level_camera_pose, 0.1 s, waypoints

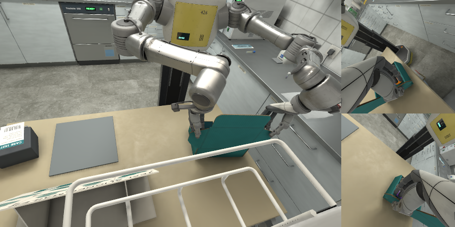R 154 498 397, 23 93 -31, -1 32 95, 19, tips 16 33 133, 25 68 134, 7 69 135, -11 71 131. L 447 498 424, -16 92 -35, 15 -33 -93, 17, tips 16 -35 133, 24 -66 135, 7 -70 135, -11 -71 131. Base. Camera 686, 9 72 69, 99 -12 0
R539624349523593469499532595019t500500500i500500500m500500500r500500500 L612624356484592465515467407017t500500500i500500500m500500500r500500500 B500500500

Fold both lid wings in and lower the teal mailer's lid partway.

R538624349522592468499533594021t500500501i501500501m500498500r500496500 L612624356483592465515467407020t499502502i501500501m500502501r500503500 B500499500
